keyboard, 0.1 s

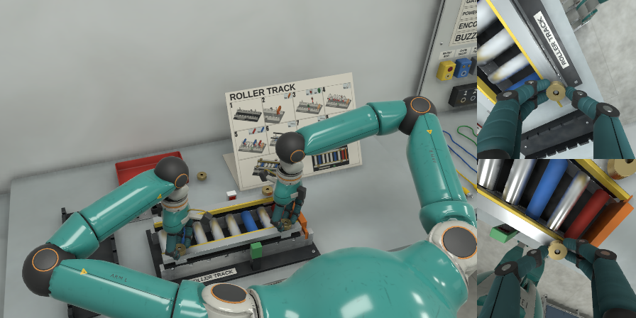R 122 891 871, 0 100 -1, 59 0 81, 22, tips 0 -20 146, 12 18 146, -12 19 147. L -137 892 785, 0 100 0, -26 0 -97, 22, tips 0 21 145, 12 -18 146, -12 -19 147. Base. Camera 1003, 0 62 78, 100 0 0

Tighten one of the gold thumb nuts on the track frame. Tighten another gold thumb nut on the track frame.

R> q8 z3 thumb 0 -2 0 index 0 2 0 L> q7 z4 thumb 0 2 0 index 0 -2 0 middle 0 -2 0
